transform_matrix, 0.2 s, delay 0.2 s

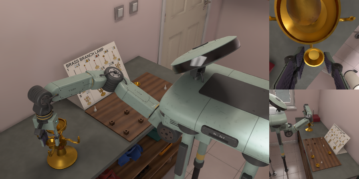R 613 381 1029, 0 0 -100, -89 -45 0, 43. Base. Camera -133 840 1903, 45 -67 -59, -82 -57 2
matrix: 0.452 -0.892 0.004 0.613 -0.892 -0.452 -0.002 0.381 0.003 -0.002 -1.000 1.029; gripper: 0.043
base: 0.000 0.000 0.000

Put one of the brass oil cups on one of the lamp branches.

matrix: 0.445 -0.896 0.003 0.613 -0.896 -0.445 -0.010 0.387 0.010 0.002 -1.000 1.028; gripper: 0.037
